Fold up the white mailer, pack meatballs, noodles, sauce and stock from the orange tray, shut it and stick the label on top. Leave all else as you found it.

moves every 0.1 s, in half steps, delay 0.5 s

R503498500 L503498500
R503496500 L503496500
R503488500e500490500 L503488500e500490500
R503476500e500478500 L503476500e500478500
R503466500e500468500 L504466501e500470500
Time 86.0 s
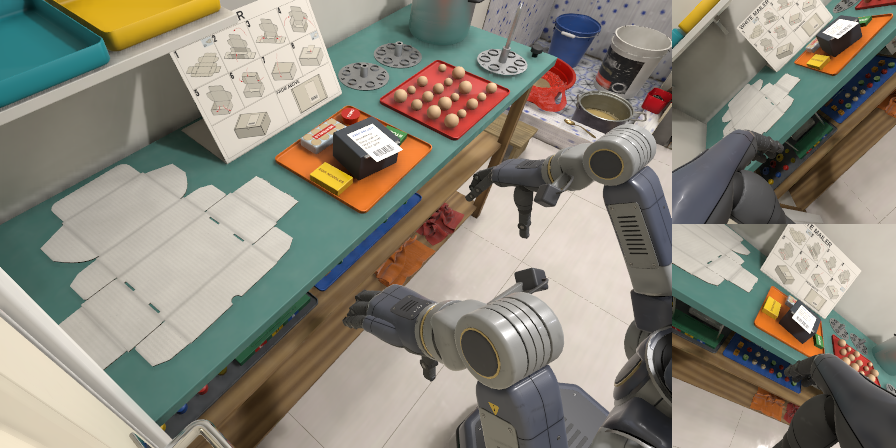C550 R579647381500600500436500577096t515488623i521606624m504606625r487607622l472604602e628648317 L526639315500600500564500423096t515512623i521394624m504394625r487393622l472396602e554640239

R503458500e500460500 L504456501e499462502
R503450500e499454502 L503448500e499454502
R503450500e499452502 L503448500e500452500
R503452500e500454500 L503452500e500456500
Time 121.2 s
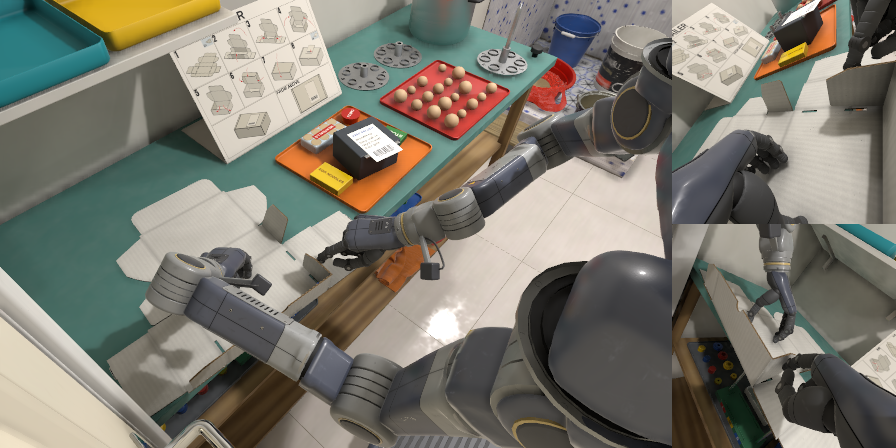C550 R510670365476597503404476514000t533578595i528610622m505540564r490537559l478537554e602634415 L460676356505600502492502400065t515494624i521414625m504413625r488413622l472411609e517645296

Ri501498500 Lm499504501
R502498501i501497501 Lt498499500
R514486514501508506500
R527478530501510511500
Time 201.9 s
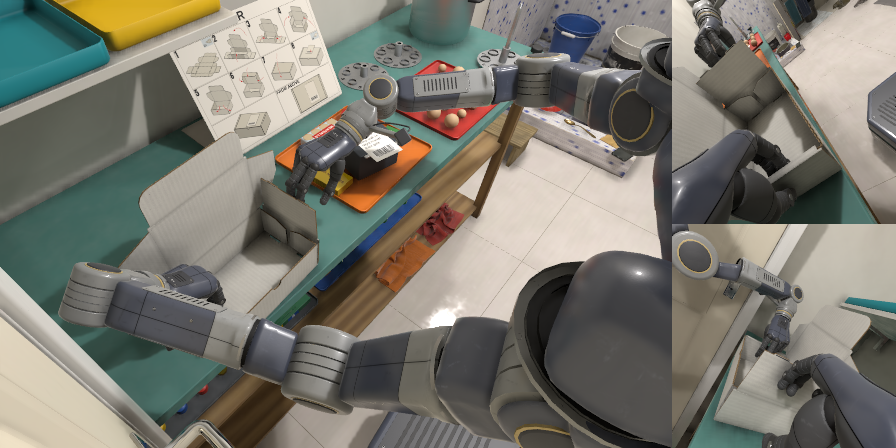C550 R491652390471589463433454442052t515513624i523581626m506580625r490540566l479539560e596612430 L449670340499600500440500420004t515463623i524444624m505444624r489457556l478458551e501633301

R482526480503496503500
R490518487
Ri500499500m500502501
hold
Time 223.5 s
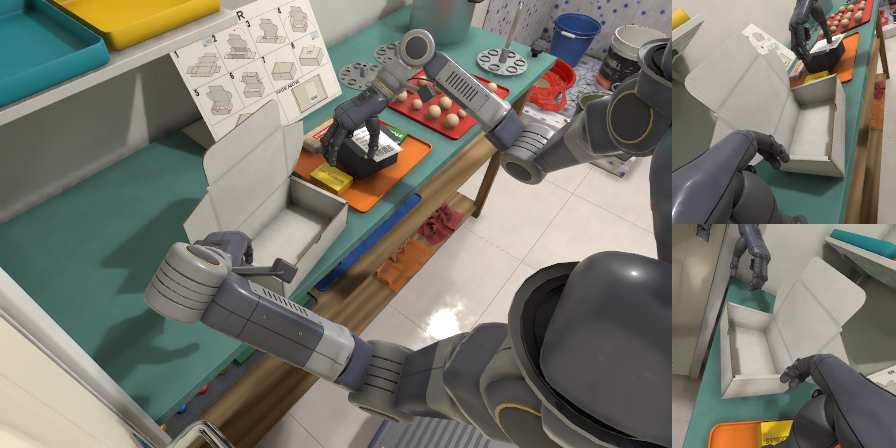C550 R514649423490598483406485470075t514502624i523592626m506592625r490540566l479539560e602639410 L467648343503599510515510402062t515492624i524415625m507415625r490459566l479461559e525647301

R507492542490534502500 L500490459505464497500e521510487
R504494542490534502500 L500490459504466495500
R504494542490534502500 L499492460503464497500
R501494543492536501500 L499492460504464498500
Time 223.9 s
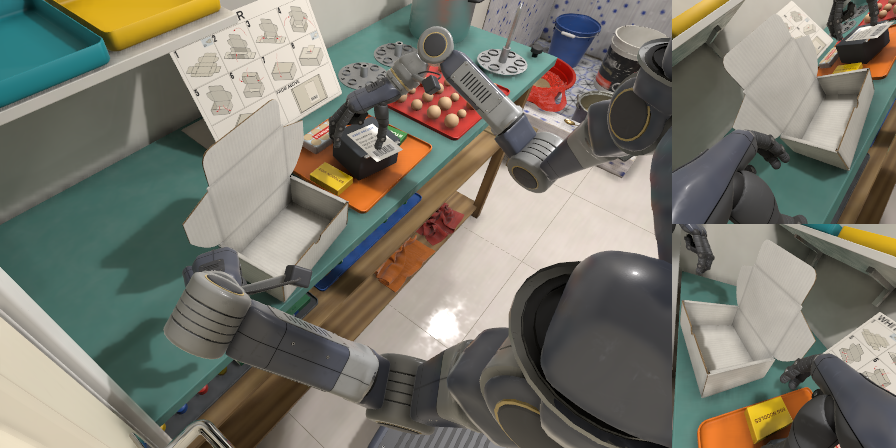C550 R517647433484596479402483498075t514502624i523592626m506592625r490540566l479539560e605640408 L466646334502599514541512410062t515492624i524415625m507415625r490459566l479461559e530649298

R501494543492536501500 L499492460504466498500
R500492541490534502500e502496504 L502494473503478497500
R500492541492534504500e501496506 L500496490501492498500
R500494541493534502500
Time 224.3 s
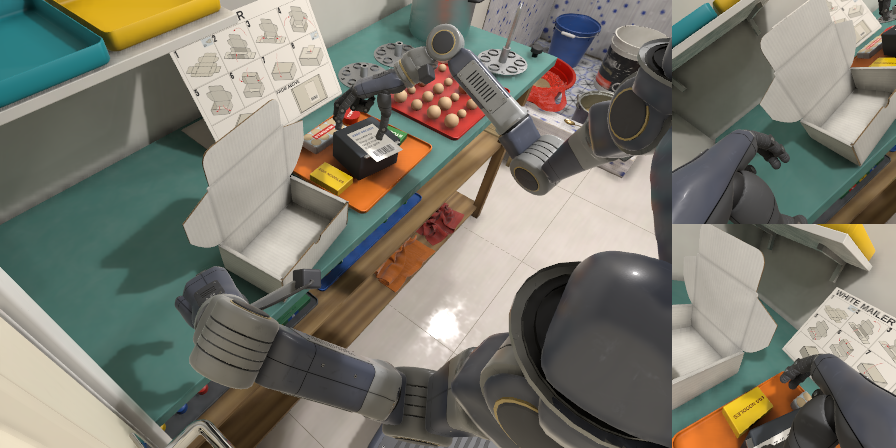C550 R517646443477594477405483525075t514502624i523592626m506592625r490540566l479539560e605641407 L466644326500598518565513425062t515492624i524415625m507415625r490459566l479461559e535651295

R498494540490534502500 L501500498
R500494526493524502500
R501498508
R501498498
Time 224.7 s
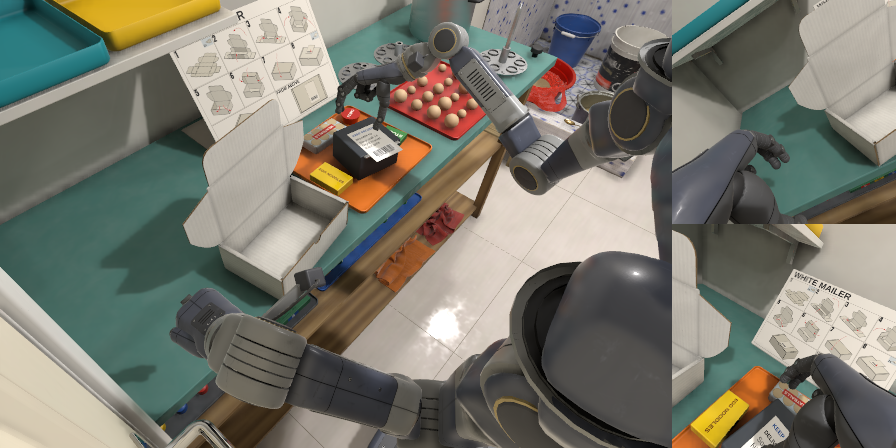C550 R517644453469592477416484551075t514502624i523592626m506592625r490540566l479539560e605640408 L466643319498598520579514441062t515492624i524415625m507415625r490459566l479461559e538652293

hold
hold
hold
hold
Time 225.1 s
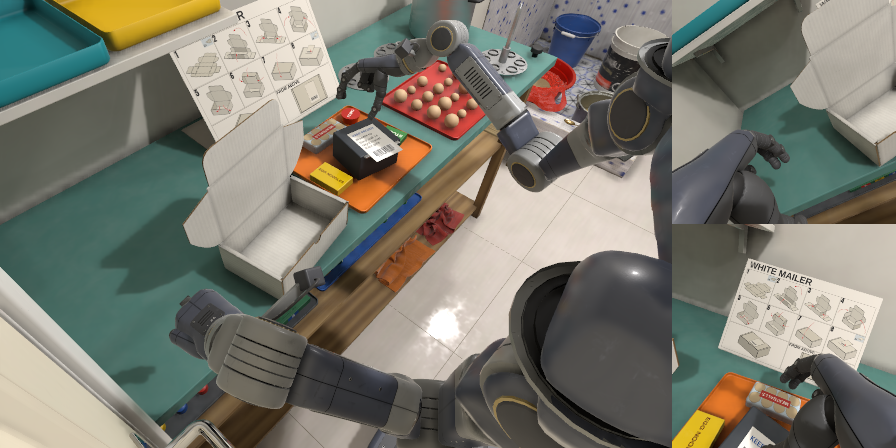C550 R516643460463591479428487568075t514502624i523592626m506592625r490540566l479539560e604640408 L466643319498598520579514441062t515492624i524415625m507415625r490459566l479461559e538652293

R503500497 L503498497
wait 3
B505494505
B514483514
B524473523
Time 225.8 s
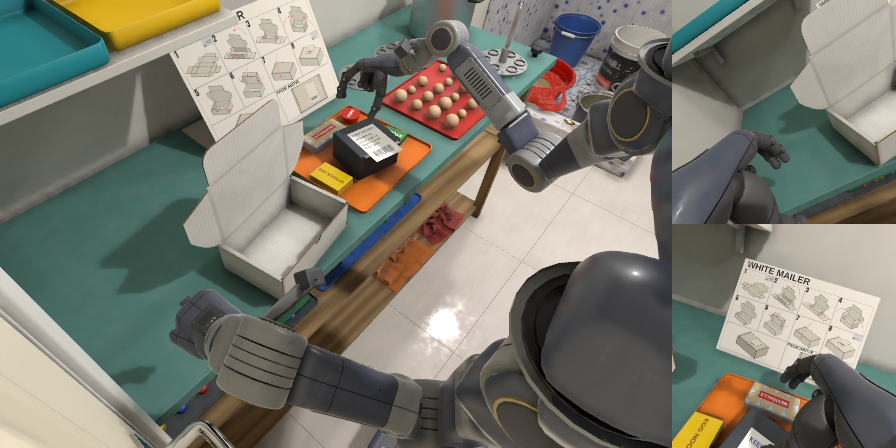C550 R516644460463591479428487568075t514502624i523592626m506592625r490540566l479539560e604640408 L466643319498598520579514440062t515492624i524415625m507415625r490459566l479461559e538652293

B528468527
B527469525
B519478518
B508491508
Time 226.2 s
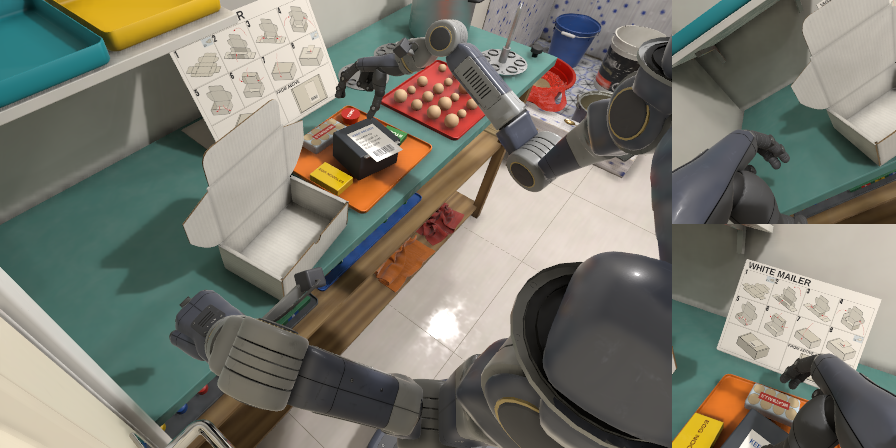C550 R513643461464591479427486567075t514502624i523592626m506592625r490540566l479539560e602640412 L466642319497598520580514442062t515492624i524415625m507415625r490459566l479461559e538652296

hold
hold
hold
hold
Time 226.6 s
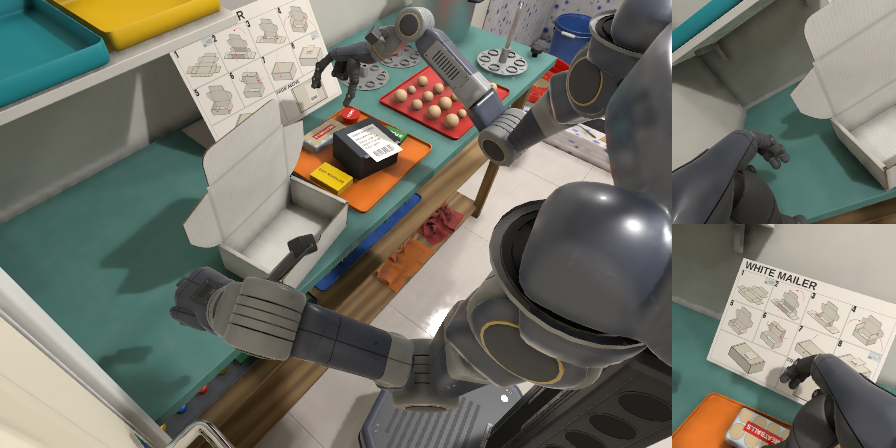C550 R499645475466591475422487561075t514502625i523592626m506592625r490540566l479539560e592640430 L463643330496598519584513448062t515492624i524415625m507415625r490459566l479461559e537652309

hold
hold
hold
hold
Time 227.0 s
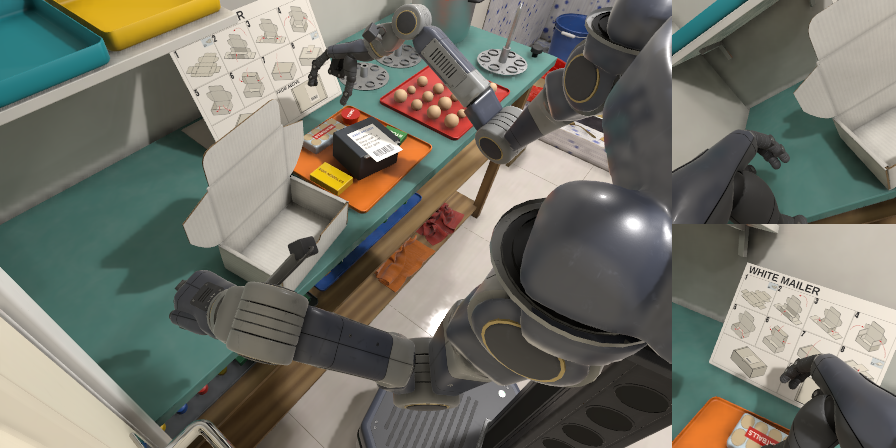C550 R500643471465591476422486561075t514502625i523592626m506592625r490540566l479539560e592640429 L463642326496598520584514448062t515492624i524415625m507415625r490459566l479461559e537652308

hold
R500528500
R499558502
R498568499
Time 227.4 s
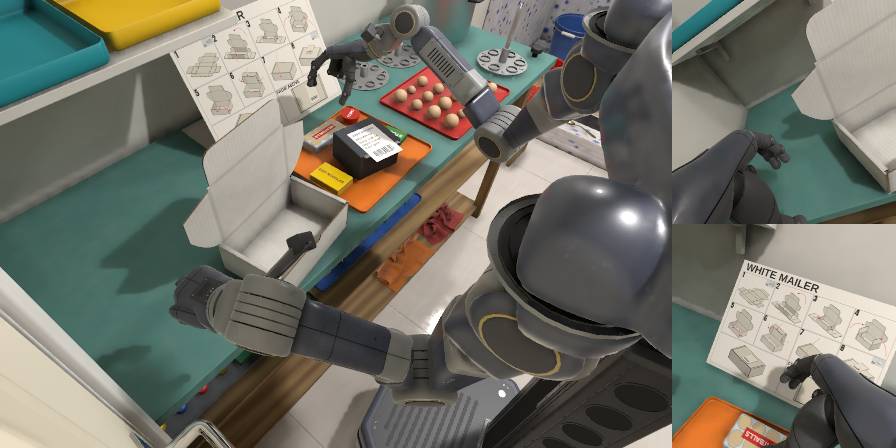C550 R500644473465591476422487561075t514502625i523592626m506592625r490540566l479539560e592640430 L463643328496598519584514448062t515492624i524415625m507415625r490459566l479461559e537652308

R500566497
R500564497
R501560498
R501550498
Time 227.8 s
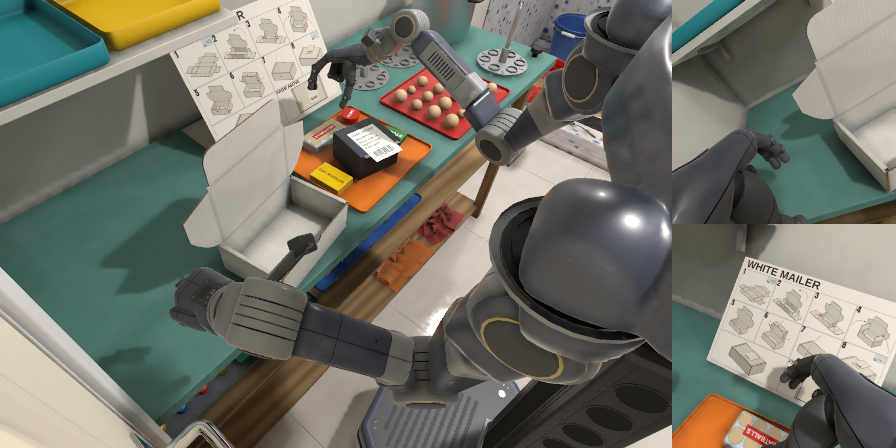C550 R499650473466591476422487561075t514502625i523592626m506592625r490540566l479539560e593642427 L463643328496598520584514448062t515492624i524415625m507415625r490459566l479461559e537652308

R500540500
R502534501501500498500
R501528498
R503516497
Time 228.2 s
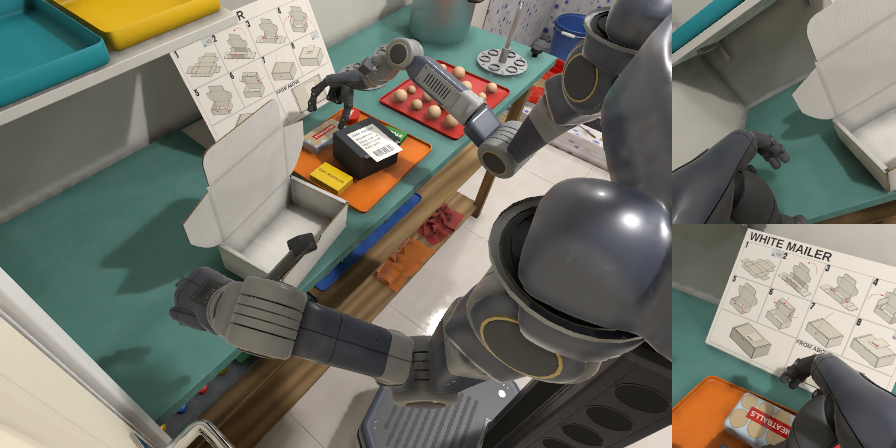C550 R499665473466591475422487561075t514502625i523592626m506592625r490540566l479539560e594645422 L463643328496598520584514448062t515492624i524415625m507415625r490459566l479461559e537652308

hold
R501498498
Rt501503500i500497500m500496500
Rt501504500m500495500
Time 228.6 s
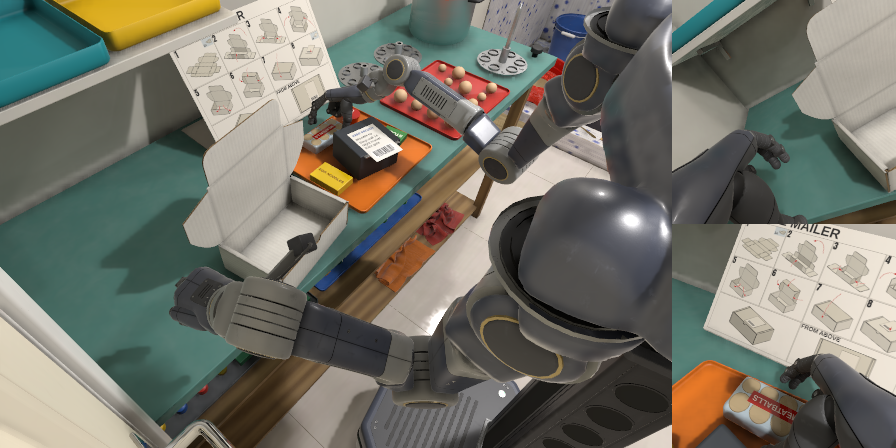C550 R499674473466591476422487561075t514502625i523592626m506592625r490540566l479539560e594646420 L463643328496598520584514448062t515492624i524415625m507415625r490459566l479461559e537652308

Rt500504500i500497500m500495500
Rt500504500i500497500m500495500
Rt500504500i500497500m500495500
Rt500504500i500496500m500495500
Rt500504500i501496500m500495500
